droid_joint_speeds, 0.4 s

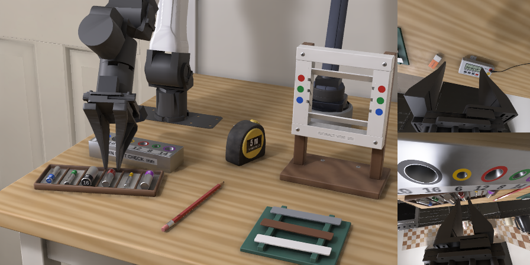R joints 1 -15 146 10 81 -11, 356 -278 29, 62 17 -76, -26 97 0, 17. L joints 1 25 77 79 90 1, 396 294 109, -1 0 -100, -1 100 0, 75. Camera 1210 193 477, -87 -33 -38, -36 93 1

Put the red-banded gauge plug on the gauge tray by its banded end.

[-0.05, -0.41, -0.33, 0.70, -0.04, -0.05, 0.45, 0.00, 0.00, 0.00, 0.00, 0.00, 0.00, 0.00]
